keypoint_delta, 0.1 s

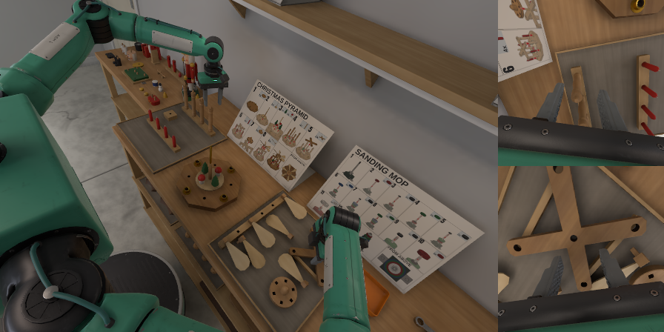R 317 716 287, 0 100 1, -6 1 -100, 52. L -71 566 835, 2 100 -6, -93 -1 -37, 48. Base. Camera 773, 11 74 66, 99 -14 0

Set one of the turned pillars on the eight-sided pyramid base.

R500500500 L493512522497500508493500518 B500500500
